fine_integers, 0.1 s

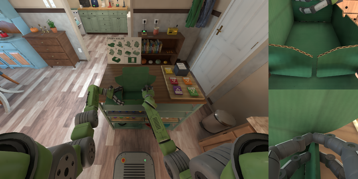R 626 -118 972, 91 -9 -41, 4 -96 29, 0, tips 18 -5 142, 18 5 142, -18 9 145, -18 -10 145. L 577 91 932, 0 -95 -31, -100 0 0, 126, tips 18 81 140, 18 -79 141, -18 -78 142, -18 81 141. Base. Head 0 50. Camera 111 1 1578, 64 0 -77, 0 -100 0
62597,-11791,97233,24463,2790,15651,0,1839,-518,14205,1842,465,14229,-1842,923,14537,-1842,-997,14455,57706,9132,93196,14399,-14365,10418,12610,1847,8141,14006,1842,-7867,14115,-1842,-7848,14249,-1842,8146,14126,0,0,0,14,8742

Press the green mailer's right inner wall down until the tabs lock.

62580,-11766,97147,24452,2819,15628,0,1839,-820,14256,1842,565,14280,-1842,174,14188,-1842,-449,14259,57751,9117,93215,14437,-14326,10463,12610,1841,6326,14610,1842,-4878,14907,-1842,-1359,14643,-1842,1432,14635,-3,1,0,27,8742
